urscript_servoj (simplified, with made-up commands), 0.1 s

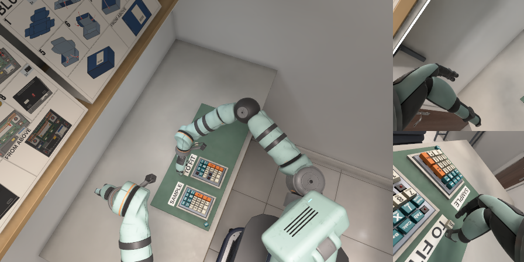R joints 104 55 -127 83 -33 46 81, 516 -206 899, 0 -14 -99, 0 99 -14, 18, tips 13 18 105, 13 61 105, 5 37 62. L joints 121 45 -69 71 119 -111 89, 569 72 1301, 0 0 -100, -100 0 0, 81, tips 13 10 103, 18 -89 104, 3 -90 105. Torso joints 263. Base. Camera 262 160 2113, 20 -41 -89, -92 -40 -3
right: servoj([1.8193, 0.9556, -2.2182, 1.4547, -0.5787, 0.8066, 1.4124])
right: rq_move(197)
right: set_thumb([0.013, 0.018, 0.105])
right: set_index([0.013, 0.061, 0.105])
right: set_middle([0.005, 0.037, 0.062])
left: servoj([2.1135, 0.7787, -1.2128, 1.2467, 2.0848, -1.9426, 1.5615])
left: rq_move(0)
left: set_thumb([0.013, 0.010, 0.103])
left: set_index([0.018, -0.089, 0.104])
left: set_middle([0.003, -0.090, 0.105])
set_torso([0.263])
set_base([0.000, 0.000, 0.0000])

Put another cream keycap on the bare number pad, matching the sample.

right: servoj([1.8050, 0.9075, -2.2163, 1.4164, -0.5777, 0.7914, 1.4320])
right: set_index([0.012, 0.061, 0.105])
left: servoj([2.1150, 0.7812, -1.2131, 1.2526, 2.0869, -1.9435, 1.5660])
set_base([0.000, 0.000, 0.0005])
